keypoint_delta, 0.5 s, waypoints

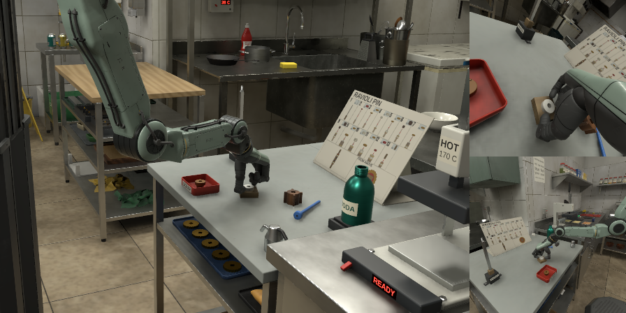R 68 645 1637, 2 100 4, 58 -4 82, 27, tips 22 24 129, 22 88 130, 8 53 90, -13 48 80. Base. Camera 663, 1 31 95, 100 -4 0

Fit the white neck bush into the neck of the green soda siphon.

R500500500516499522484501478t501509500i501489500m500500500r500500500 B500500500
